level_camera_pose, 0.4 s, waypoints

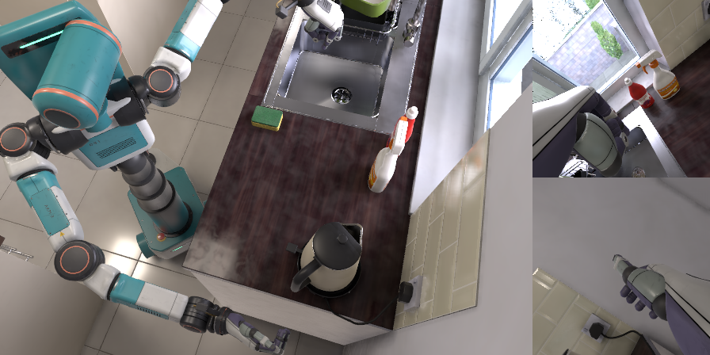R 11 983 93, 89 -20 40, 40 -5 -91, 0, tips 65 95 79, 22 73 107, 5 76 113, -12 71 108, -31 63 93. L 129 808 760, 0 100 0, -96 0 29, 0, tips 21 -45 80, 18 -50 119, 6 -36 86, -9 -32 78, -20 -32 71. Camera 1164, -2 91 42, 100 3 0
R503746273589480540540495409000t500500500i500500500m500500500r500500500l500500500 L532702440500600500404500529000t500500500i500500500m500500500r500500500l500500500

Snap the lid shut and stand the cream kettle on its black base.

done
